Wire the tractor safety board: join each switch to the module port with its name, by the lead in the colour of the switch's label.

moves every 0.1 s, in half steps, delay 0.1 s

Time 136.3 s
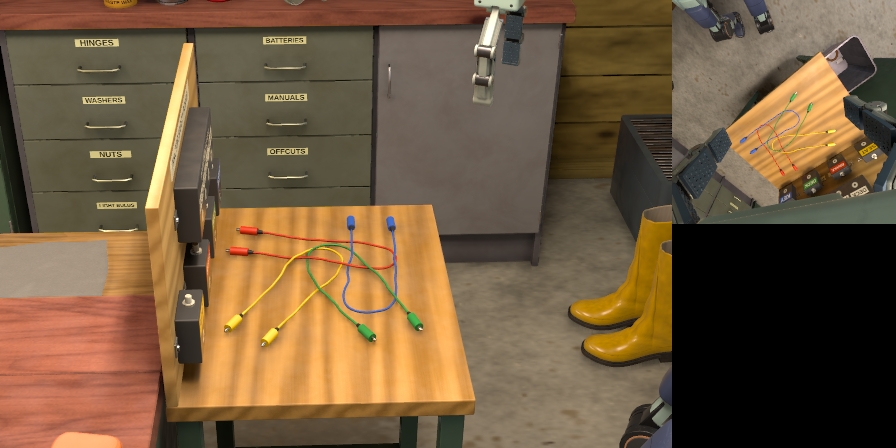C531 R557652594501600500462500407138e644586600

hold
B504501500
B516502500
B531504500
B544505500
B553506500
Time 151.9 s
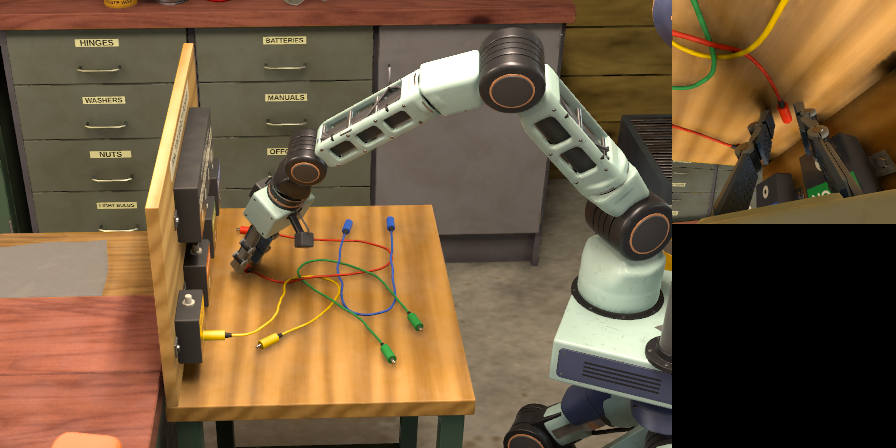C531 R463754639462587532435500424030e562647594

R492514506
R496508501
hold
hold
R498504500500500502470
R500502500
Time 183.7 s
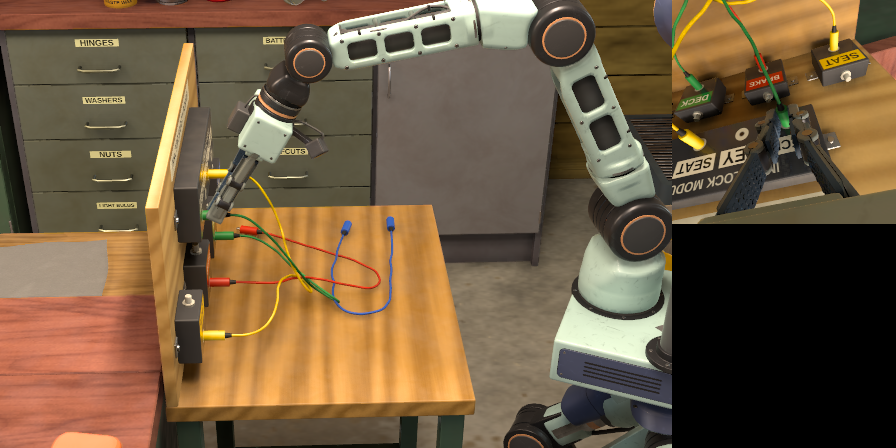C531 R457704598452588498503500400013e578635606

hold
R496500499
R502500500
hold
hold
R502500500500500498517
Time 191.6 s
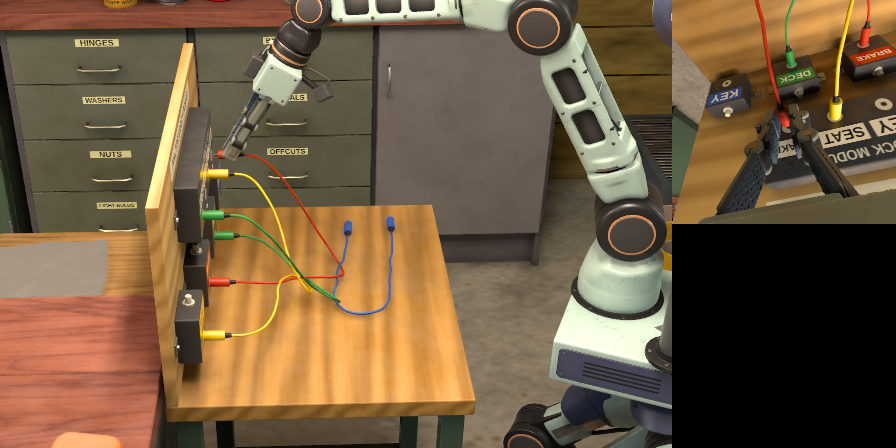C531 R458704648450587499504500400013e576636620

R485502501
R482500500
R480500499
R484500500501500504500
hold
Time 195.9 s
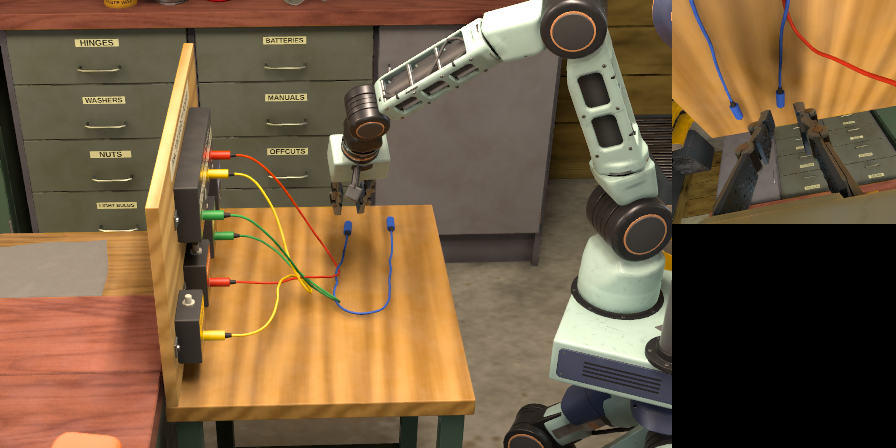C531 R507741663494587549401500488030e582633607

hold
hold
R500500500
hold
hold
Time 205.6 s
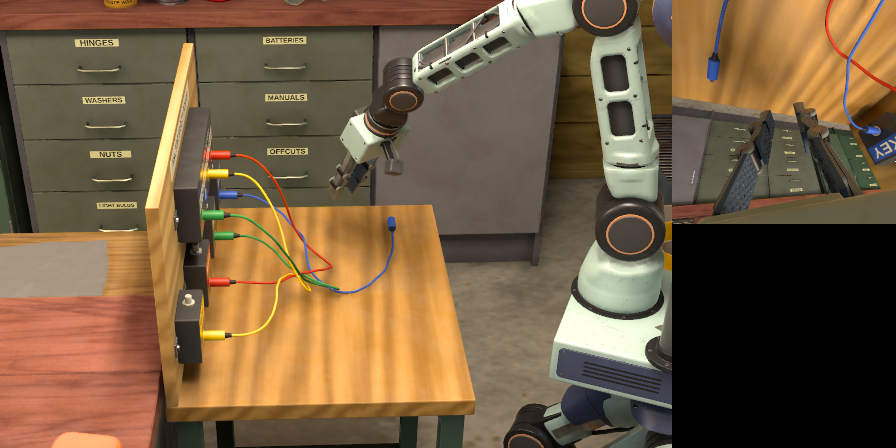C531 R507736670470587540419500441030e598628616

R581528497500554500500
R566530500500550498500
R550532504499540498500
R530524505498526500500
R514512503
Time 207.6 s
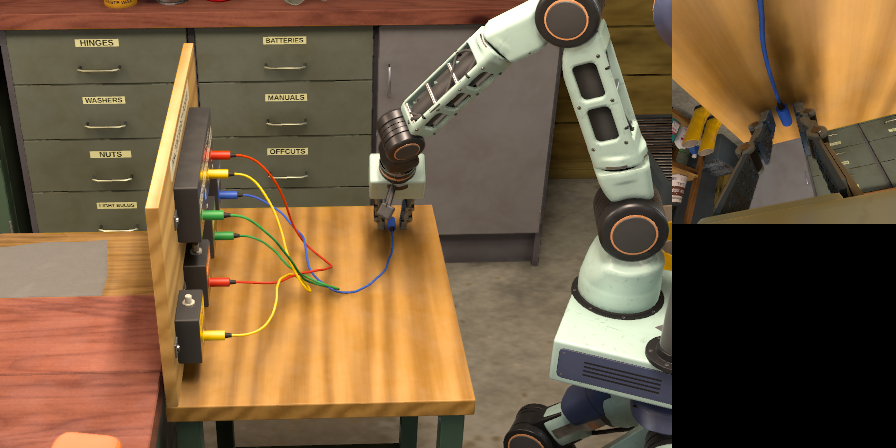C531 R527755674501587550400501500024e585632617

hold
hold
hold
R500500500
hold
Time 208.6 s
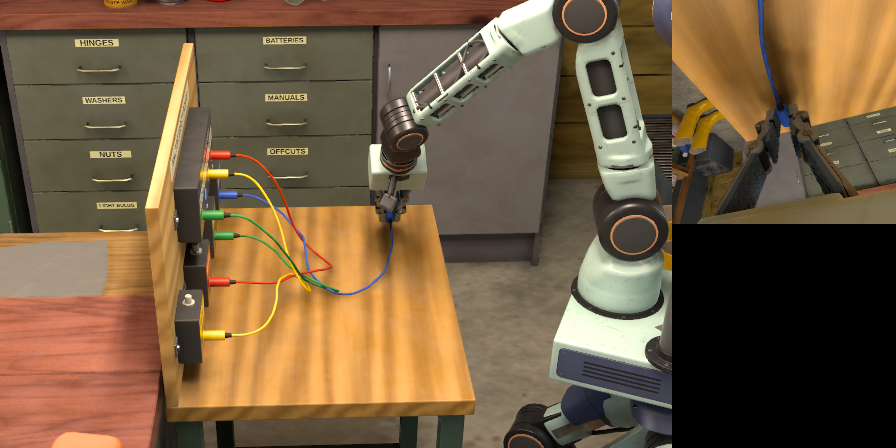C531 R525747670496587550400500492013e590630616

R450432434500454498500
R448436434500454500500
R444438433500456500500
R442440434500456500500
R440446434500454500500
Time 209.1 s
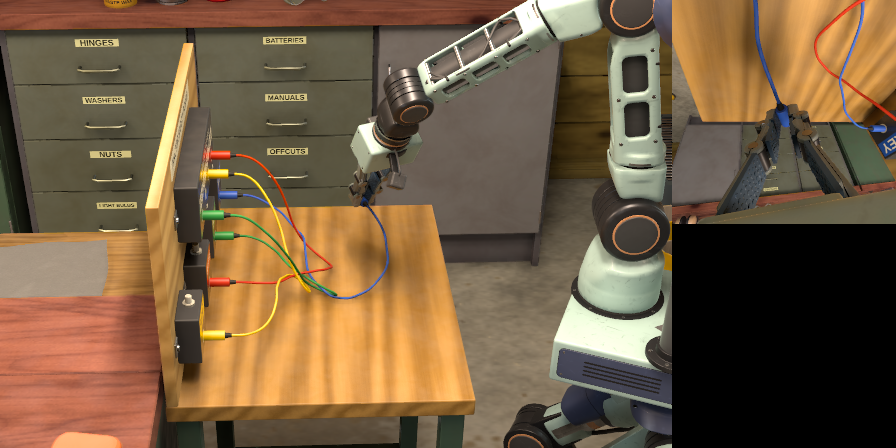C531 R511729653476587544412501452013e604627613

R440446434500454500500
R438444432500452502500
R434448433500452502500
R434452435500454500500
R431454436500452500500
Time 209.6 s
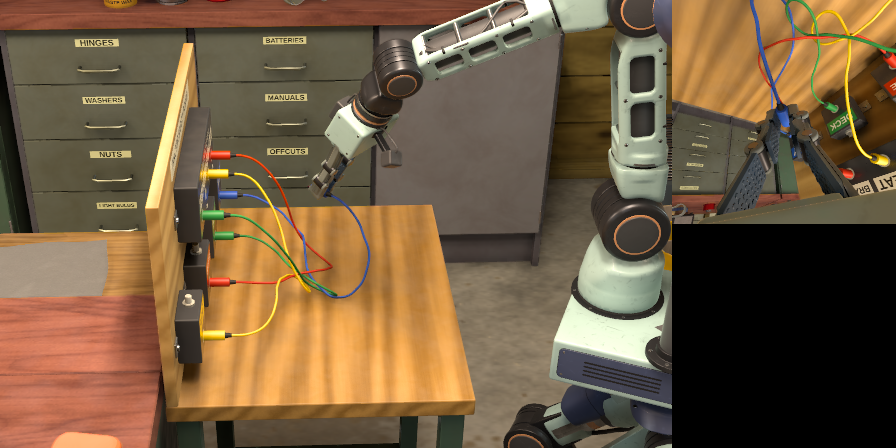C531 R494715635460587530441501419013e606626612

R429456437500452500500
R428462441500452500500
R423468442500450502500
R420474448500450502500
R428490464500456502500
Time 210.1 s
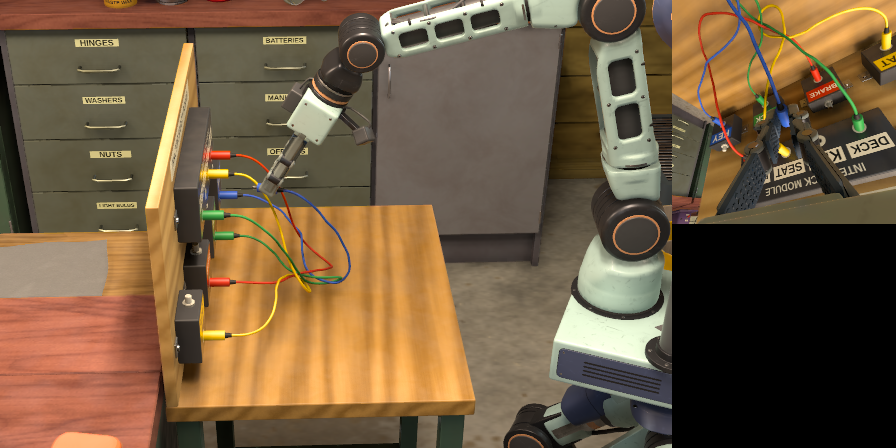C531 R476705619452587511479501402013e596628612

R440504477500464502500
R464506489500480502500
hold
hold
hold
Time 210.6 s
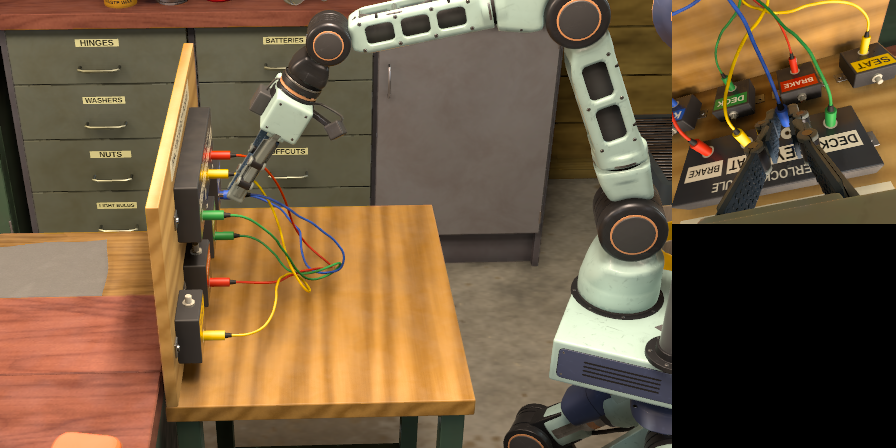C531 R463704614451587498504500400013e585631614

R490502506
R482502508500500498500
R478502507
R481500502
R486498499
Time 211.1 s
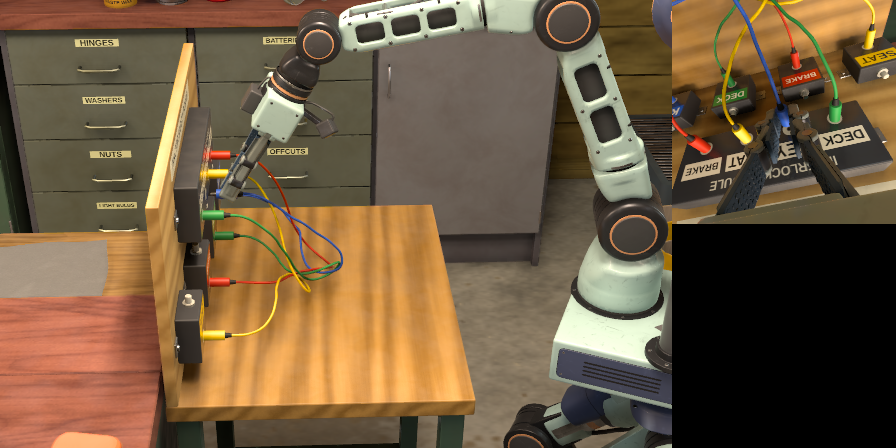C531 R460704615451587498504500400013e582633614

R486498499500500502500
R486500499
R484500500
R482500500
R482500500499500504500
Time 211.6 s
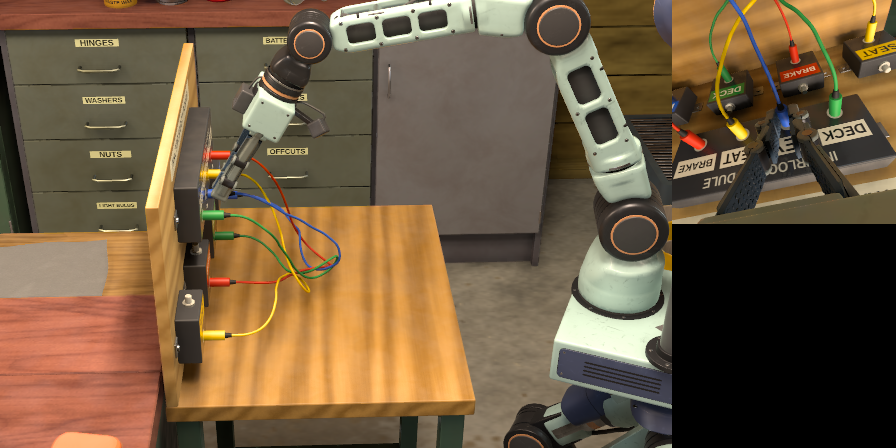C531 R457704615451587498504500400013e578634615

R485500501
hold
R488500499501500504500
hold
hold
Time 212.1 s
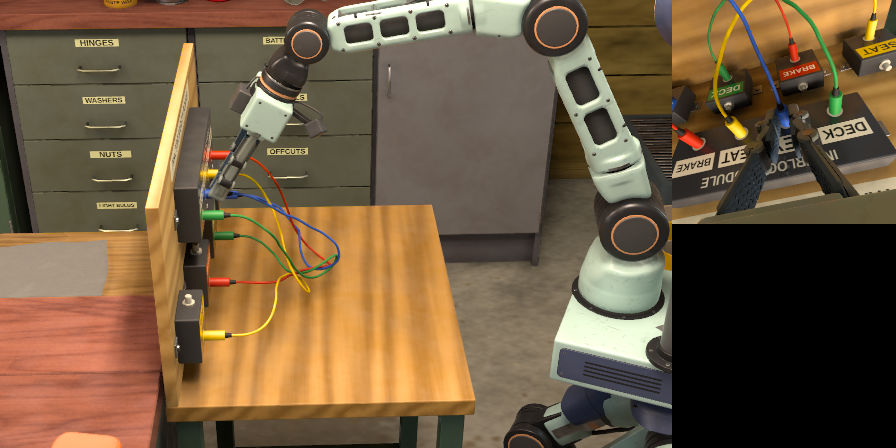C531 R456704615451587498504500400013e577635615

R494500501500500502500
R500500500
R502500500
hold
hold
R502500500500500498523
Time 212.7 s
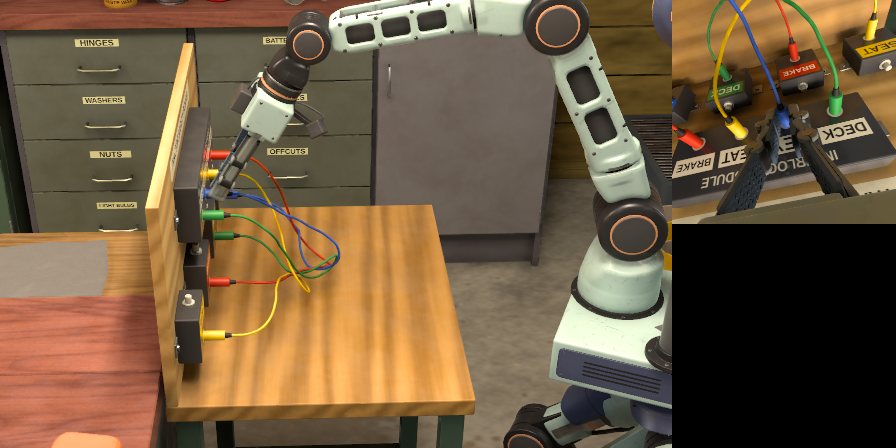C531 R456704615451587498504500400013e578634615

hold
R500500500500500500500
hold
R500500500
hold
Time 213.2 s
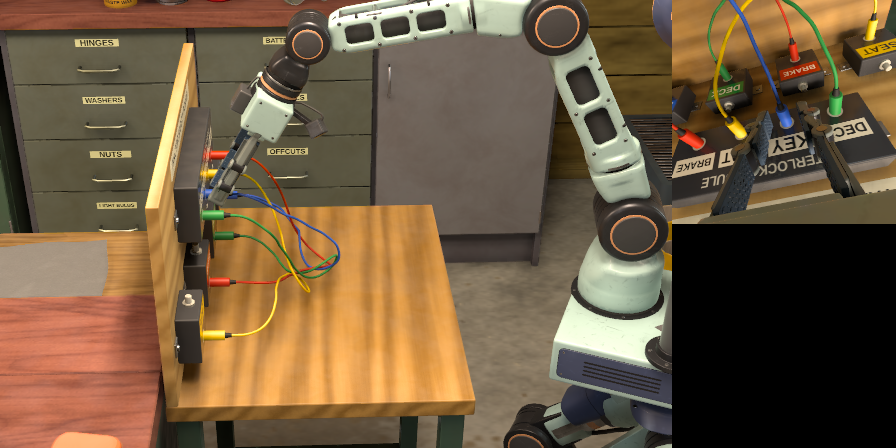C531 R456704615451587498504500400036e578634615

hold
hold
R506488499
R518466500
R534444504
R546428507
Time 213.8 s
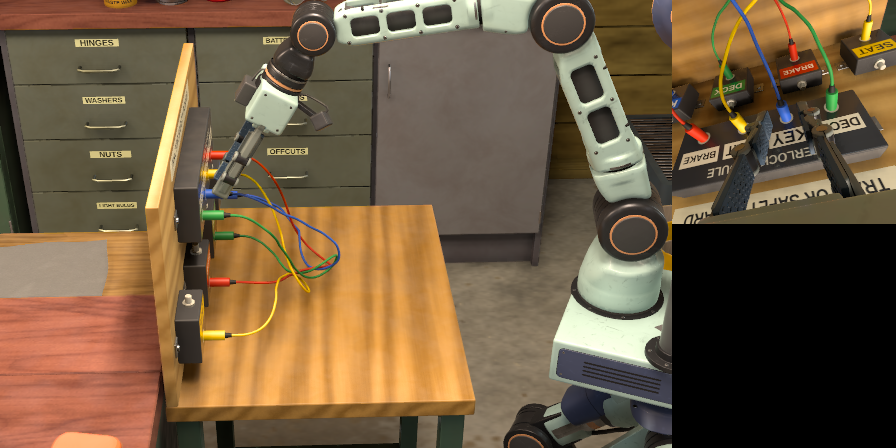C531 R459699615451587498504500400036e580633615

R555422511500500500500
R562422517
R560436517500500500500
R551450512
R533470508
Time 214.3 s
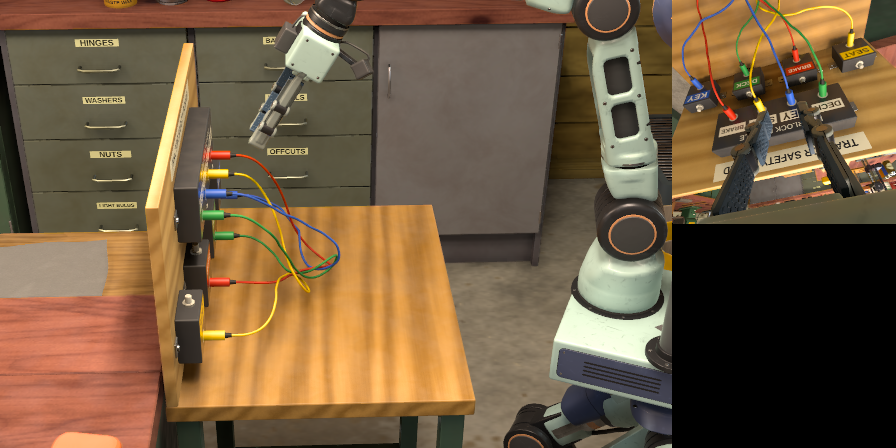C531 R473681618450587498504500400036e595628614

R514488503
hold
hold
R500500500
hold
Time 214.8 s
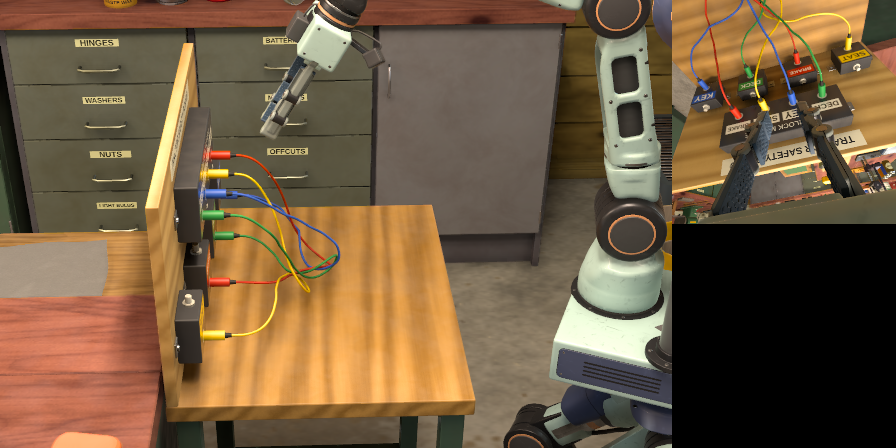C531 R477677619450587498504500400036e599628613

hold
hold
hold
hold
hold
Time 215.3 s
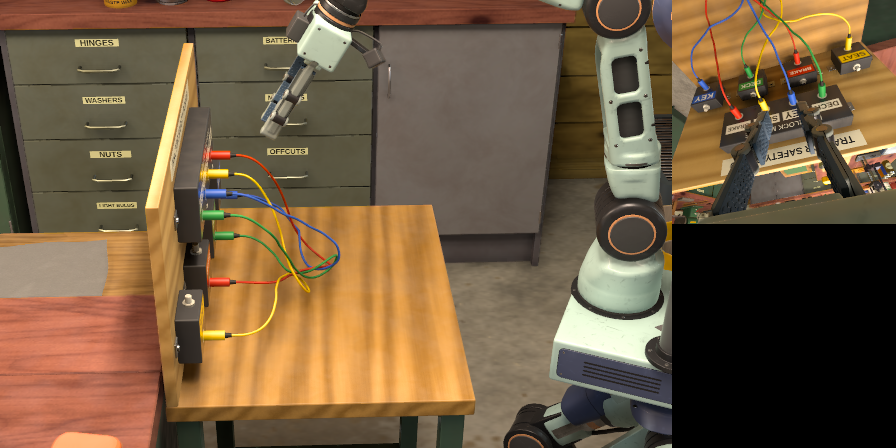C531 R477677619450587498504500400036e599628613

done
